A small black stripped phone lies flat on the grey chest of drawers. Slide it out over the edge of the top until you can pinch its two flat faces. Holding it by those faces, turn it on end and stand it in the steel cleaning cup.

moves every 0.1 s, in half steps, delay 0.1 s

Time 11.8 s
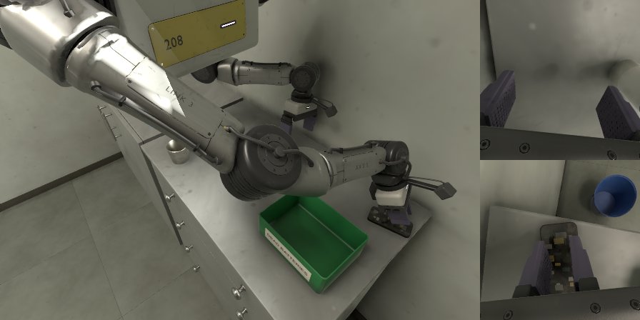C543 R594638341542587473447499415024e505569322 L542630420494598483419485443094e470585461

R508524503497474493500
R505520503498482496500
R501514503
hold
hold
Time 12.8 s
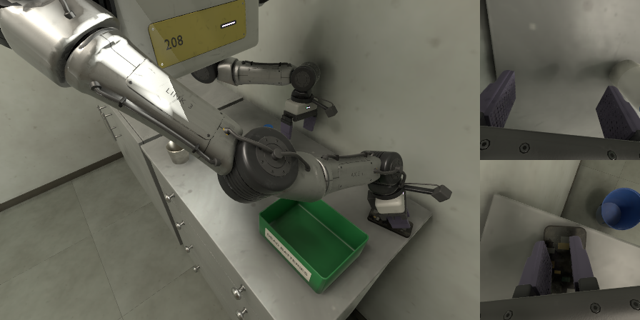C543 R595643342548585479460500408024e504571322 L542630420494598483419485443094e470585461

R461504542
R450504556
R445504562500498500500
R442504563
R439506561502496501500
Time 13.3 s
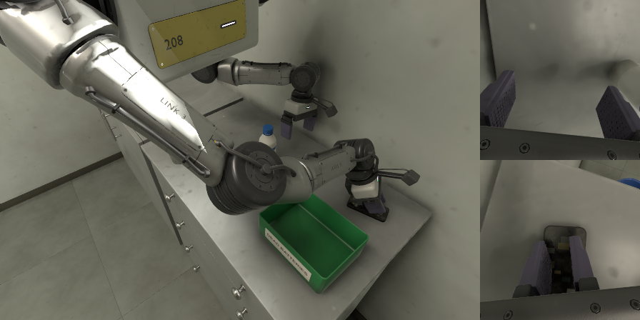C543 R584643355549585479462500408024e499575320 L542630420494598483419485443094e470585461

R437506560501490503500
R437506560499484502500
R437504557500478500500
R432506554502472501500
R430506550499466502500
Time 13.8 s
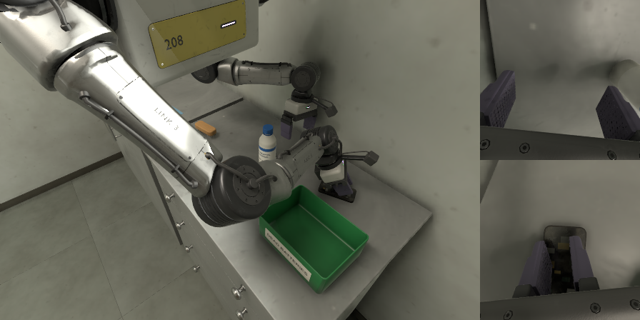C543 R567643371551585487475500403024e493580318 L542630420494598483419485443094e470585461

R427506546499464502500
R424506539500462500500
R422506528502462501500
R420506517501462503500
R418506509499460502500
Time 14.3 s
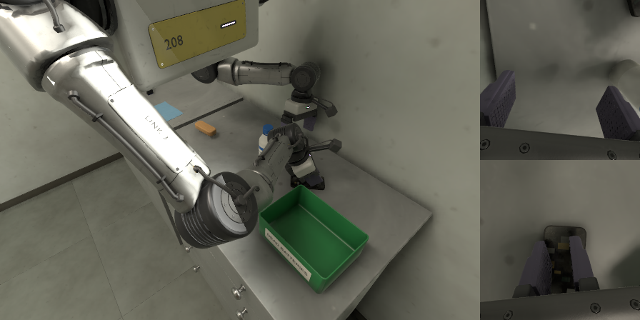C543 R548643381553585505509500400024e488582310 L542630420494598483419485443094e470585461

R418506502499460502500
R419506493499462502500
R419506485500462500500
R417506477500462500500
R419506471499464502500
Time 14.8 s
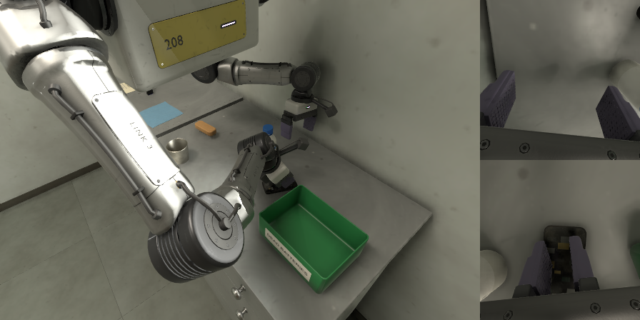C543 R526643380548585523544500410024e482578297 L542630420494598483419485443094e470585461

R421506468499470502500
R420506465499476502500
R421506460499482502500e439496451
R424506455501488503500e407510452
R427506455e397512457
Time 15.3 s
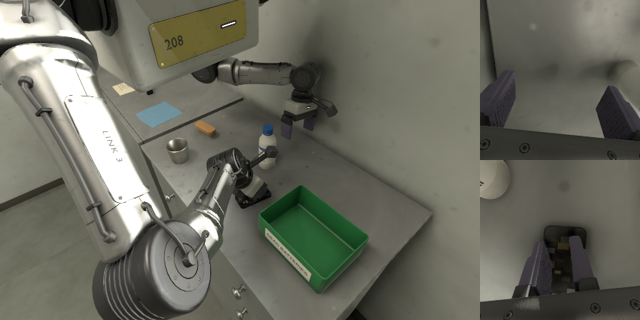C543 R506643371541585534564500423024e473573282 L542630420494598483419485443094e470585461

R427506455e408500462
R431506455e415494466
R436506456e405496470
R439506458e412492474
R442506460
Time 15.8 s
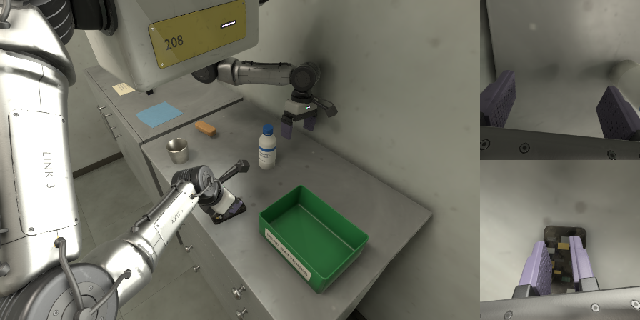C543 R488643359540585535565500424024e447573272 L542630420494598483419485443094e470585461

R450506463
R455506466
R464506474
R475506484
R488504492
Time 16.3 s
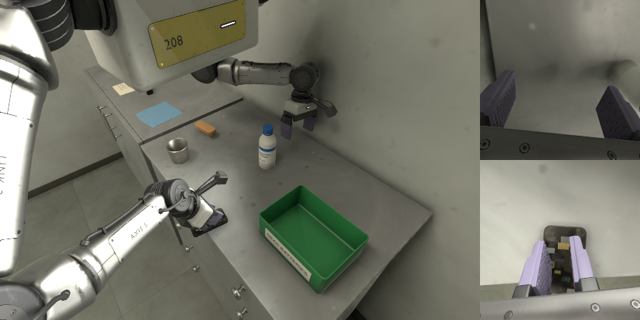C543 R476643351540585534565500424024e432568266 L542630420494598483419485443094e470585461

hold
hold
R499496497506506499512
R497488498511510498500
R494480498520516499500
